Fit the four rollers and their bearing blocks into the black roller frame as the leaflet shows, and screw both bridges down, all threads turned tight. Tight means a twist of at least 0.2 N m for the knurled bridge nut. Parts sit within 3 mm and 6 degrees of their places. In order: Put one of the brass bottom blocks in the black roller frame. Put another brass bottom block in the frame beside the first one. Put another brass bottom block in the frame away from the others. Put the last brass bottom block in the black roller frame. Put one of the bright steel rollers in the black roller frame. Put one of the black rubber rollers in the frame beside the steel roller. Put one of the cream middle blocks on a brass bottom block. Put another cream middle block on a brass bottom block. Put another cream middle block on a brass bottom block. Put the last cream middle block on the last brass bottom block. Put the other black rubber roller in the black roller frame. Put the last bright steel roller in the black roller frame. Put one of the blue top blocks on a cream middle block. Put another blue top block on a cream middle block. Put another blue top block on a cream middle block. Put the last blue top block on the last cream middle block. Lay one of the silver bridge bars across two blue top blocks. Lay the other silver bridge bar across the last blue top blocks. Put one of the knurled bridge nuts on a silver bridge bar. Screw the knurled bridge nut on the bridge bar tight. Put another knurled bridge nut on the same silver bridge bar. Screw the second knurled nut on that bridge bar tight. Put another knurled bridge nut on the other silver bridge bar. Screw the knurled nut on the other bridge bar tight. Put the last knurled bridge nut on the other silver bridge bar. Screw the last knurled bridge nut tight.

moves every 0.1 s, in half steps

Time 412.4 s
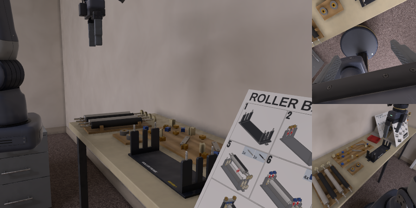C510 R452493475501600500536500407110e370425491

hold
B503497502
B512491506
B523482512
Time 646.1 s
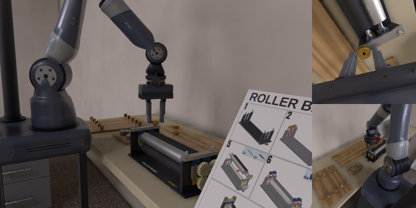C510 R499557486500600500408500461034e448432483

R500500500502394501500
R500500500500392500500
R498500499500394500500
R498500499500394500500
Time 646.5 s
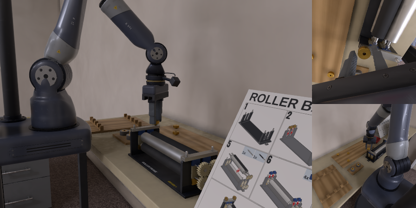C510 R499557487500600500465500406034e448432483

R501498498500394500500
R500498500500394500500
R500500500500392500500
R498500499500392500500
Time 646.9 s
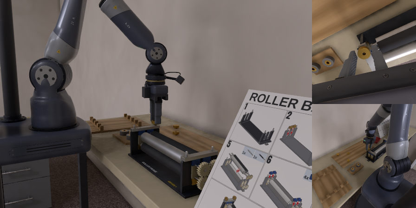C510 R499557487501600500544500410034e448432483

R498500499499394502500
R500498500499392502500
R500500500502392501500
R501500498502396501500
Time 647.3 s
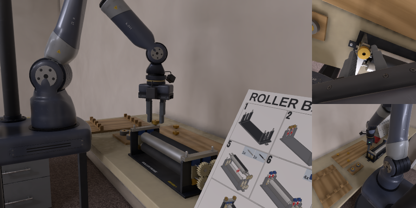C510 R499557487500600500596500470034e448432483

R499500498500394500500
R500498500500392500500
R500498500500392500500
R500500500500392500500
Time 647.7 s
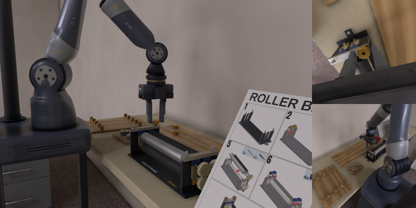C510 R499557487500600500592500540034e448432483

R498500499502392501500
R498500499502392501500
R500500500500402500500
R500500500500438500500
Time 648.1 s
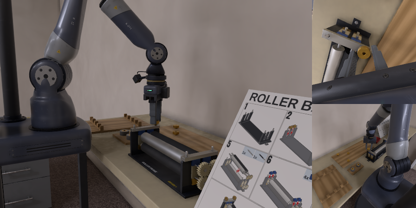C510 R499557487500600500526500597034e448432483

hold
hold
R498498499500500500500
hold
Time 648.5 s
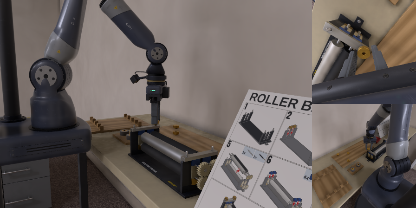C510 R499557487500600500517500599034e448432483

R500500500500502500482
R501500498500516500500
R501500498500534500500
R498500499501566498500
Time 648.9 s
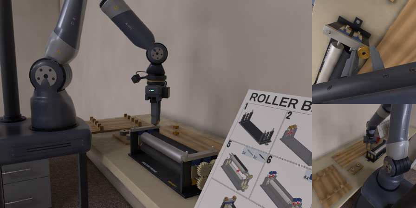C510 R499557486500600500529500596026e449432483

R500500500501594498500
R500500500500604500500
R500500500500608500500
R500500500500606500500
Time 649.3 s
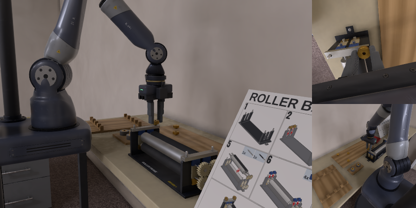C510 R499557486500600500587500550026e448432483

R500500500500608500500
R500500500500606500500
R500500500500606500500
R500500500500606500500
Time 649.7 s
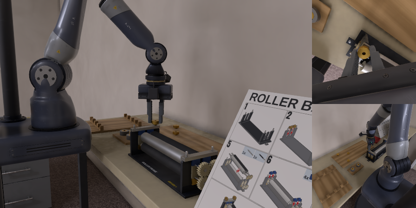C510 R499557486500600500596500471026e448432483

R500500500498606499500
R500500500498608499500
R502500501500608500500
R502500501500606500500
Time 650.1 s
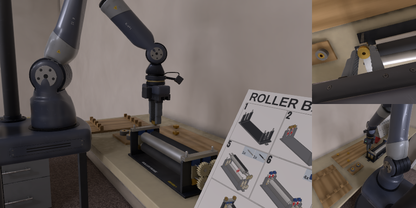C510 R499557486500600500544500410026e448432483

R502500501500606500500
R502500501501606498500
R502500499499606498500
R502500499498606499500
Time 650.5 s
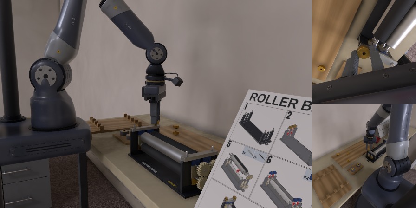C510 R499557487500600500466500406026e448432483

R501500498498606499500
R501500498498608499500
R501500498498608499500
R501500498498608499500
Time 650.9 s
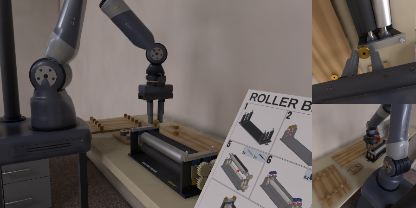C510 R499558487500600500408500461026e449432483

R501500498498606499500
R501500498498606499500
R501500498498608499500
R501498498498608499500
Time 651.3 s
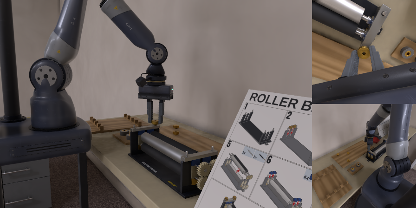C510 R499558487500600500408500540026e449432483

R501498498499606498500
R501498498499606498500
R501498498498600499500
R501498498500562500500
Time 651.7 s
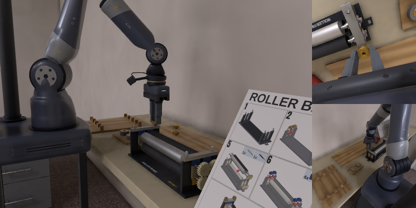C510 R499558487500600500465500594026e449432483

hold
hold
hold
R498498499500484500510
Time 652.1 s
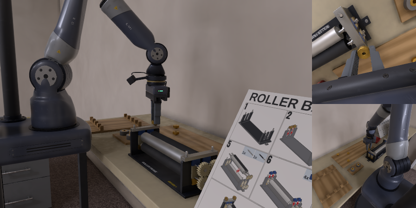C510 R499558487500600500473500596026e449432483

R498498499500464500508
R498498499500434500500
R500500500500406500500
R500500500500394500500
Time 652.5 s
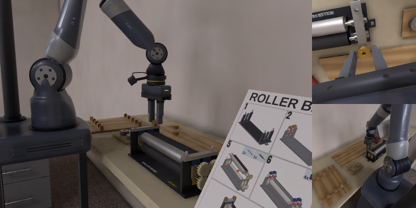C510 R499557487500600500432500574034e449432483

R500500500502392501500
R498500499502392501500
R499500498500394500500
R501500498500394500500
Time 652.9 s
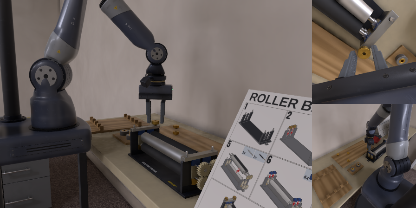C510 R499558486500600500400500500034e448432483

R500500500502394501500
R500498500502392501500
R498498499500392500500
R498500499500394500500
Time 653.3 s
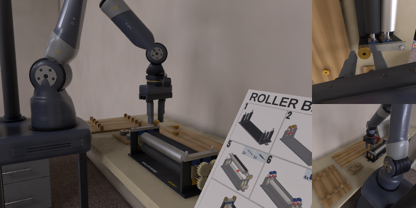C510 R499557486500600500431500428034e448432483

R498500499500392500500
R500500500500394500500
R500498500500392500500
R500498500501394502500
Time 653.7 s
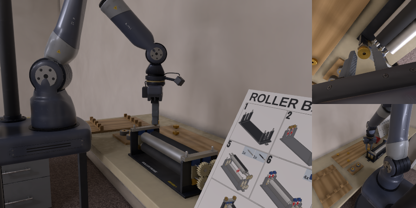C510 R499557487501600500505500400034e448432483

R501500498501392502500
R501500498500394500500
R498500499501392498500
R498500499500394500500
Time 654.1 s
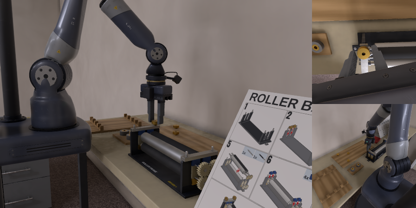C510 R499558486500600500577500436034e448432483

R500500500500394500500
R500498500500392500500
R498498499500392500500
R498500499500394500500
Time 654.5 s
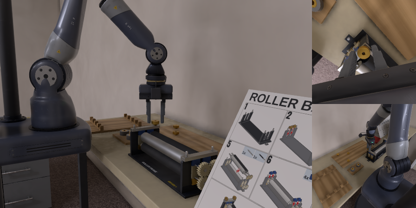C510 R499557486500600500599500511034e448432483

R500500500500394500500
R500500500502394501500
R500500500502394501500
R501500498500392500500
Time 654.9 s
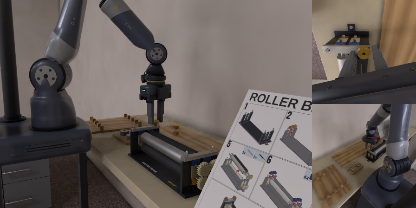C510 R499558487500600500561500579034e449432483

R500498500500398500500
R498498499500440500500
R498500499500480500500
hold
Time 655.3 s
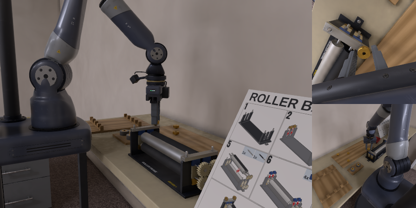C510 R499558486500600500516500599034e448432483

hold
R500500500500516500482
R500500500500536500500
R501500498500566500500
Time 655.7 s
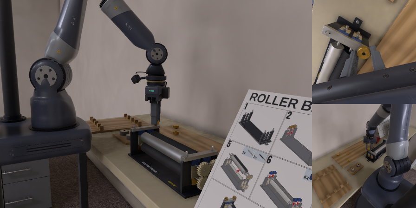C510 R499558486500600500529500596027e449432483

R500500500500594500500
R500500500498606499500
R500500500498606499500
R500500500500606500500
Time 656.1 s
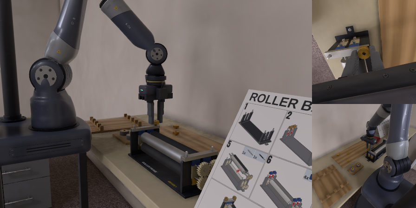C510 R499558486500600500587500550026e449432483

R500500500500606500500
R500500500500610500500
R500500500498608499500
R500500500498608499500
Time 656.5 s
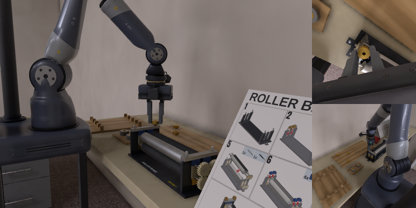C510 R499558486500600500596500471026e449432483

R500500500500608500500
R500500500501606498500
R502500501501608498500
R502498501500608500500
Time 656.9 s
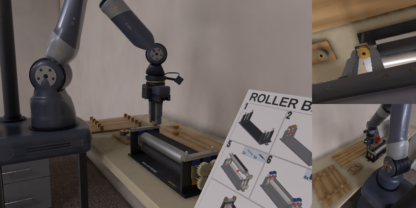C510 R499558486500600500544500410026e449432483

R502498501498606499500
R502498501498608499500
R502498499499608498500
R502498499499606498500
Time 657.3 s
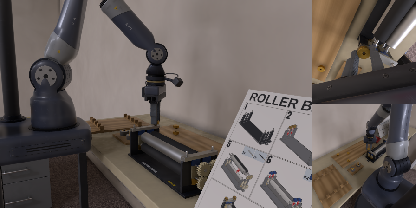C510 R499558487500600500465500406026e449432483

R501498498499608498500
R501498498498608499500
R501498498500608500500
R501498498500606500500
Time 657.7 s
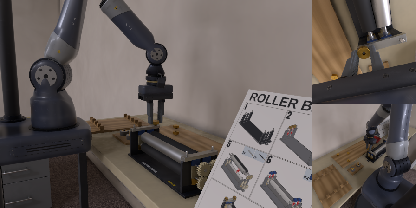C510 R499558487500600500408500461026e449432483

R501498498498608499500
R501498498498606499500
R501498498498606499500
R501498498498608499500
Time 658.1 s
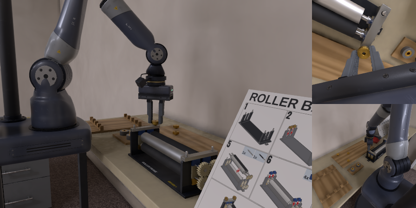C510 R499558487500600500409500541026e449432483

R501498498498606499500
R501498498498606499500
R501498498499602498500
R501498498499560498500
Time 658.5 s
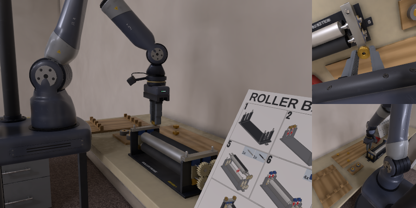C510 R499558487500600500465500594026e449432483

R500498500500522500500
hold
hold
R498498499500484500510
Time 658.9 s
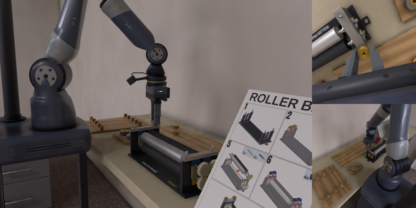C510 R499558487500600500474500597026e449432483

R499498498500464500508
R498498499500434500500
R500500500500406500500
R500500500500394500500
